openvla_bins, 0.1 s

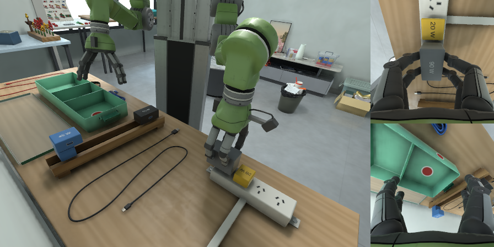R -300 -163 699, -8 95 31, 99 10 -4, 126, tips 18 -74 147, 18 74 147, -18 74 147, -18 -74 147. L 98 73 485, -6 82 57, -63 41 -66, 37, tips 18 26 145, 18 -27 146, -18 -27 145, -18 26 145. Base. Camera 416, 6 -82 -57

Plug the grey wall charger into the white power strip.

128 128 128 128 128 128 255 128 128 128 128 128 128 128 128 128 128 128 128 128 130 129 128 128 128 44 128 128 128 128 128 128 128 128 128 128 128 128 128 128 128
